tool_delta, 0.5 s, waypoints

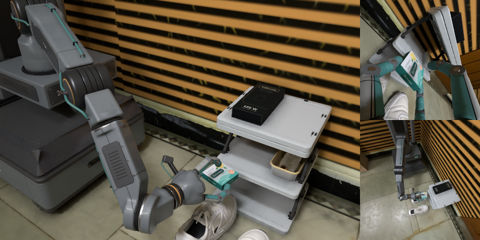R 98 567 644, 72 14 68, 65 -49 -58, 66, tips 0 -49 147, 23 13 144, -41 23 147. Camera 794, 0 53 85, 100 0 0

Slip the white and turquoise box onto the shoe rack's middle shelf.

R503504582500500500485t500511499i500500500m511485497
